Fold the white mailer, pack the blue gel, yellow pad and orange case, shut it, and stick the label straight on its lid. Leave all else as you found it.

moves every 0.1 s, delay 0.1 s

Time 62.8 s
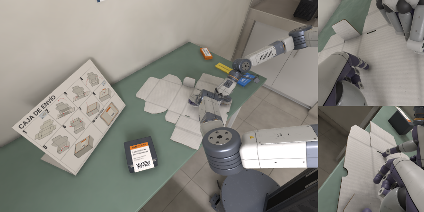C549 R585689418490599490432486428030t515515607i516577608m506544574r490540566l479539559e677618468 L552689409500600502510502401074t515516621i515395624m506456574r490460566l479461560e544613307

Rt501501500
hold
Rt501500500 Lt505492502
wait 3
Rt501500500
R498495502
R498471502
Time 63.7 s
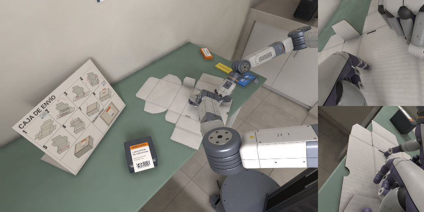C549 R584690418490599490432486428029t516517607i516577608m506544574r490540566l479539559e676619468 L552689409499600502510502401074t515516621i515396624m506456574r490460566l479461560e544613307

R498451507
R497452519t500501500e507474513
R498470533500499499500
R497488548500498499500t499500500
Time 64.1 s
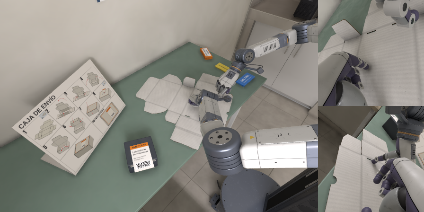C549 R585674422490599491432486428028t517517607i516577608m506544574r490540566l479539559e678613471 L552689409499600502510502401074t515516621i515395624m506456574r490460566l479461560e544613307

R497500558500498499500
R497506563500498499500
R498507563500498499500
R497507563500498500500
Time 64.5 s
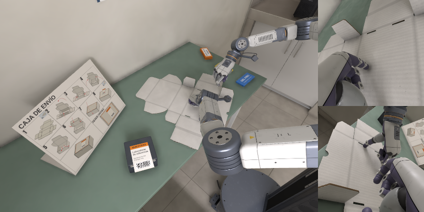C549 R584673443491599491434487426028t516517607i516577608m506544574r490540566l479539559e680609473 L552689409499600502510502401074t515516621i515396624m506456574r490460566l479461560e544613307

R497507562500498500500
R497507563501497499500e483500500
R498509559e479502499
R497517551501498499500e475505497 Lt506492502
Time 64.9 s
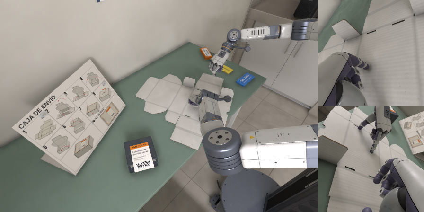C549 R583674463491599490436487424028t516517607i516577608m506544574r490540566l479539559e676610472 L552689409499600502510502401074t515516621i515396624m506456574r490460566l479461560e544613307

R498528538e474511494
R498541522e475515492
R498546510
R498538503 Li500513503
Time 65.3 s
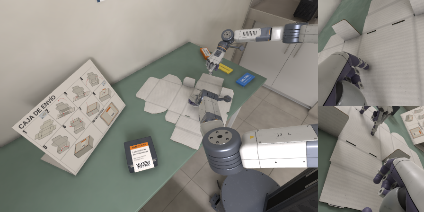C549 R583686479492599490437487423028t516517607i516577608m506544574r490540566l479539559e667613470 L552689409499600502510502401075t515516621i515396624m506456574r490460566l479461560e544613307

R498523501
R496510498
R495505495
R494505492
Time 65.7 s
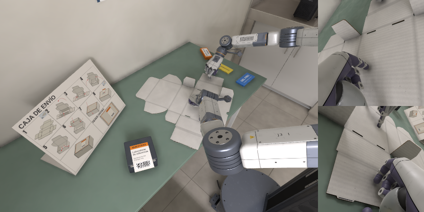C549 R582692478492599491437488423028t515517607i516577608m506544574r490540566l479539559e663617467 L552689409499600502510502400074t515516621i515395624m506456574r490460566l479461560e544613307

R494504493498499500500t501500500
R496500496495499502500
R497495498492500506500
R498489499489500509500
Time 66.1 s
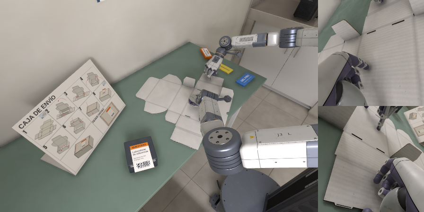C549 R582692477490599489438485423030t515516607i516577608m506544574r490540566l479539559e663618467 L552689409499600502510502400075t515516621i515396624m506456574r490460566l479461560e544613307

R498484498487500511500t502502499 Lt506491503
R497483497485500512500
R496483495486500511500 Li501513503
R494483490491500506500t502503499
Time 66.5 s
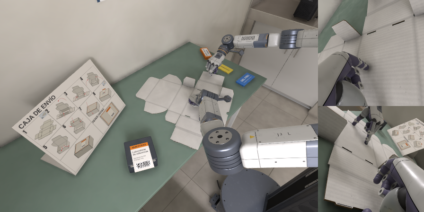C549 R581685476476593473442464427030t515515607i516577608m506544574r490540566l479539559e664620466 L552689409499600503510503401075t515517621i515397624m506456574r490460566l479461560e544613307

R492483486t503503499
R491486483497500501500
R490490481496500502500t503503499 Lt506491502
R490494480495500503500e506501501
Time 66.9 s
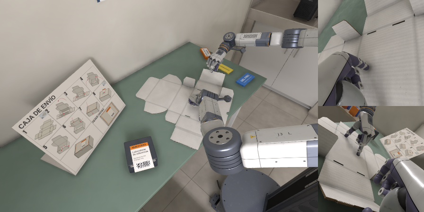C549 R580679473473591468443458429028t515517607i516577608m506544574r490540566l479539559e667619467 L552689409499600503510503401075t515517621i515397624m506456574r490460566l479461560e544613307

R491497483e504501501 Lt506492502
R497500495499499499500
R503506510501500497500t503498501 Lt505492501
R508518522t503497501
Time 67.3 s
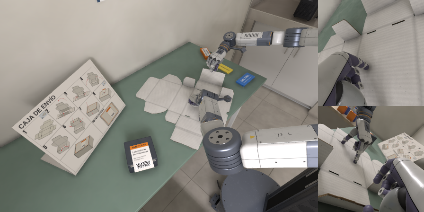C549 R578674469471589466444455430025t516520605i516577608m506544574r490540566l479539559e669618468 L552689409499600502510502401075t515516621i515396624m506456574r490460566l479461560e544613307

R509528526501501498500t500498501 Lt504492502
R507536520501500499500t498499501
R501535509t498499500
R496526496 Lt504491503
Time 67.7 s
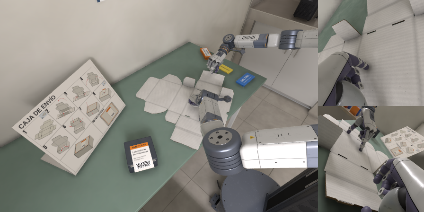C549 R582685477473591467443458430028t517517607i516577608m506544574r490540566l479539559e664620466 L552689409499600503510503401075t514517620i515396624m506456574r490460566l479461560e544613307

R491514488 Lt504490503
R490504484
R491500484499500500500 Lt504489503
R492495487497500502500
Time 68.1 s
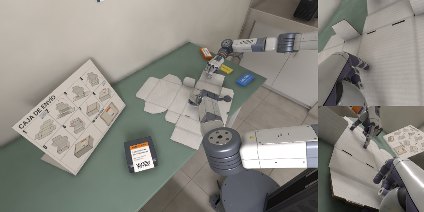C549 R580689473473591468443458429028t516517607i516577608m506544574r490540566l479539559e661623463 L552689409500600503510503401075t514516621i515396624m506456574r490460566l479461560e544613307

R492489491495500503500e507498502
R494482493e511494505
R494478493498500501500e514491507
R494474492
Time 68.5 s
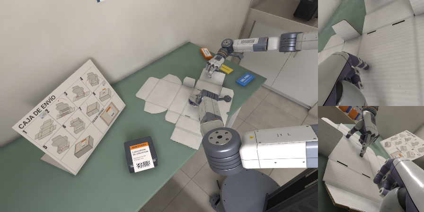C549 R578683468471589464445454431028t516517607i516577608m506544574r490540566l479539559e664623464 L552689409500600503510503401075t514516621i515396624m506456574r490460566l479461560e544613307

R493471490
R491468486
R488467482
R486468476t500501500
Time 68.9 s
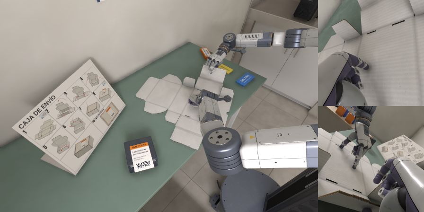C549 R576671462470588464445453431029t516516607i516577608m506544574r490540566l479539559e670619467 L552689409500600503510503401075t514516621i515396624m506456574r490460566l479461560e544613307

R483471470
R480477465e501492504
R478483461
R478490460
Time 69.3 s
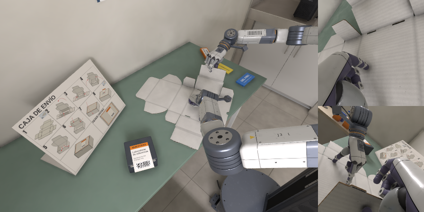C549 R570660450470588464445453431028t516517607i516577608m506544574r490540566l479539559e673616469 L552689409499600503510503401075t514516621i515396624m506456574r490460566l479461560e544613307

R477497458 Li501513503
R477504459
R480507465
R488506479t500500499
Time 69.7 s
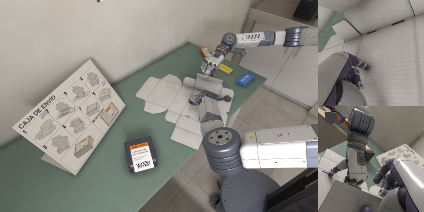C549 R564658435470588464445453431028t516517607i516577608m506544574r490540566l479539559e668617468 L552689409499600503510503401075t514516621i515396624m506456574r490460566l479461560e544613307

R494504493
hold
hold
hold
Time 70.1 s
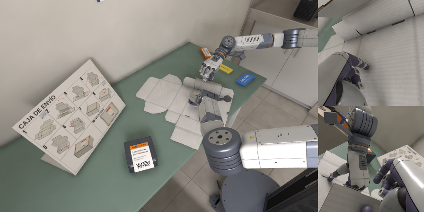C549 R561659429470588464445453431027t516518606i516577608m506544574r490540566l479539559e666619467 L552689409500600503510503401075t514516621i515396624m506456574r490460566l479461560e544613307

Rt499499500
Rt499498500
hold
hold
hold
R498502502t501499500 Lt504489503
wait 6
Rt501500500
hold
hold
hold
hold
Rt500501500
hold
hold
Lt504490502
Rt499500499
hold
hold
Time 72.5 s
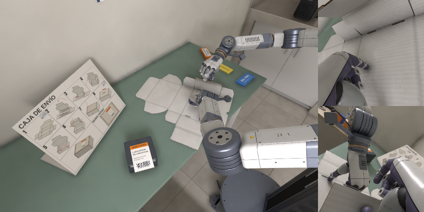C549 R561659429470588464445453431028t516517607i516577608m506544574r490540566l479539559e666619467 L552689409500600502510502401074t514516621i515395624m506456574r490460566l479461560e544613307

hold
hold
Rt500499500
hold
hold
hold
Lt504490503
hold
hold
Lt504489503
Rt501499500 Lt505488503
hold
hold
hold
hold
Rt500499500
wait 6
Rt499500500
hold
R497494502e500493504 Lt502487504i500519502
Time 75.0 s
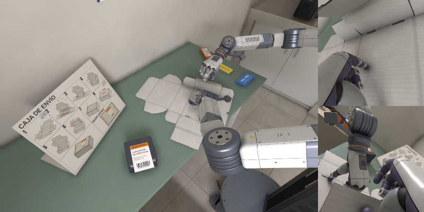C549 R561659429470588464445453431029t516516607i516577608m506544574r490540566l479539559e666619467 L552689409500600502510502401074t514516621i515396624m506456574r490460566l479461560e544613307

R497478502501501499500t500501500 Lt501488504i500519497
R497469503504504495500 L500507497t501489504i500518496
R496478502511509488500 L499483495t502488504i501522488
R495495501516513482500 L497460495t502486504i502519493
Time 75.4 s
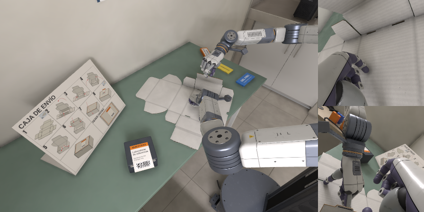C549 R561651430473591468441458431028t516517607i516577608m506544574r490540566l479539559e667614470 L552689409500600501510501401065t513514622i515410620m506456574r490460566l479461560e544613307

R494511500519515479500 L494443498t501475503i501514502m500500498r500500497l500500498e486468489
R496522501517515481500 L489448495502502500500t501463499i502518500m500500497l501500497
R498532501513511486500 L479462492502504500500t500503499i499494498m500500501r500500501l500500501
R499541502508507491500 L466479488503505500500t500509497i499490493m500500502r500500502l500500502
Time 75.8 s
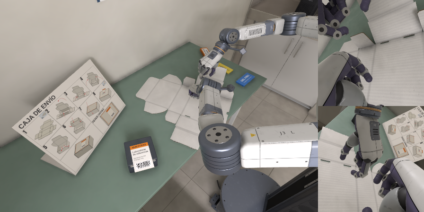C549 R560655431491599492423488437028t516517607i516577608m506544574r490540566l479539559e660604473 L550672407500600502510502401028t515486626i516430617m506456572r490460564l479461558e539603303

R499548501 L453493483503506500500t501506491i499490493
R499542500e495514493 L447503480504507499500t501491482i500500494
R500524499 L443507479504507500500
R500507500 L447509480505507500500t500494496i501505498m500500499r500500499l500500499
